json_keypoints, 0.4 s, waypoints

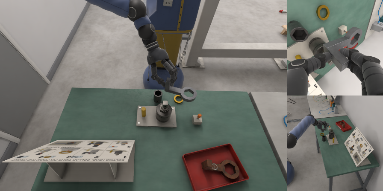R 857 -64 1053, 57 43 -70, 22 74 63, 24, tips 0 -21 175, 15 20 178, -15 30 178. Base. Camera 1331 -135 1634, -56 -6 -83, -7 100 -2
{"arm": {"points": [788.3, -115.5, 1137.0, 851.9, -80.5, 1039.0, 861.5, -48.0, 1066.6], "thumb": [0.0, -21.1, 175.2], "index": [15.2, 20.1, 177.9], "middle": [-15.2, 30.2, 177.6]}, "base": [0.0, 0.0, 0.000]}

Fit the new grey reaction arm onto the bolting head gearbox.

{"arm": {"points": [896.4, -253.5, 1179.7, 946.1, -191.4, 1088.6, 945.3, -169.7, 1107.5], "thumb": [0.0, 6.8, 161.9], "index": [15.2, -2.6, 167.7], "middle": [-15.2, 7.5, 169.5]}}
